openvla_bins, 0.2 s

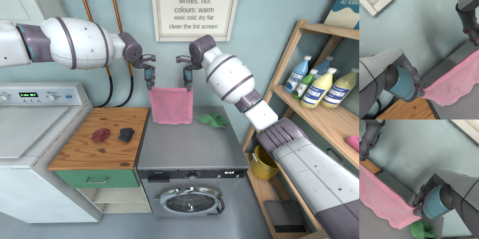R 49 -187 790, 0 77 64, -17 -63 76, 0, tips 21 45 154, 32 63 155, 6 62 155. L -163 -193 789, 0 76 65, -17 64 -75, 0, tips 20 -45 154, 30 -61 154, 6 -60 153. Base. Head 0 40. Camera 1517, 0 -76 -64

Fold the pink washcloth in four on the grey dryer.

128 134 129 128 128 128 0 128 128 128 128 128 128 128 128 128 128 133 128 128 128 128 0 128 128 128 128 128 128 128 128 128 128 128 128 128 128
